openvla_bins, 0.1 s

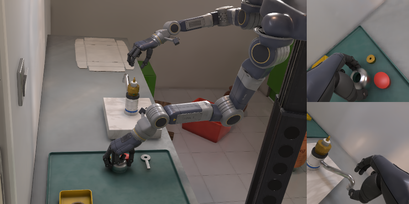R -74 -172 1775, -40 88 26, -76 -15 -64, 46, tips 15 16 124, 24 77 126, 6 78 126, -10 40 67, -22 40 59. L -124 223 1403, -11 88 46, 97 0 24, 53, tips 15 -11 124, 24 -80 126, 6 -79 126, -10 -40 66, -21 -40 59. Base. Camera 884, 11 -88 -46

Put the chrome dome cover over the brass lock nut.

128 128 128 128 128 128 122 128 128 128 128 128 128 128 128 128 128 128 128 128 128 128 128 128 128 128 128 128 97 129 121 127 128 131 128 128 130 127 128 128 126 128 128 126 128 128 128
